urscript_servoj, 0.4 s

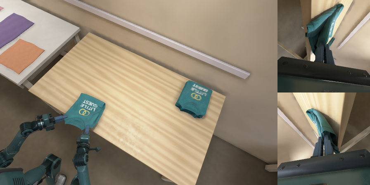R joints 9 27 -22 126 -154 53 110, 491 -102 855, 78 49 -39, -44 -1 -90, 5. L joints 3 8 -18 128 -161 60 96, 475 63 860, 79 -50 -36, 42 1 91, 4. Torso joints 298. Base. Camera 400 -482 1844, 42 20 -89, 48 -88 3
servoj([0.1600, 0.4727, -0.3896, 2.2002, -2.6890, 0.9267, 1.9179]) # right
rq_move(243) # right
servoj([0.0463, 0.1351, -0.3119, 2.2388, -2.8050, 1.0440, 1.6759]) # left
rq_move(246) # left
set_torso([0.298])
set_base([0.000, 0.000, 0.0000])

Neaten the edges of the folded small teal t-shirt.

servoj([0.1350, 0.4719, -0.3900, 2.2068, -2.7023, 0.9119, 1.9144]) # right
rq_move(245) # right
servoj([0.0396, 0.1379, -0.3110, 2.2381, -2.8034, 1.0367, 1.6729]) # left
rq_move(252) # left
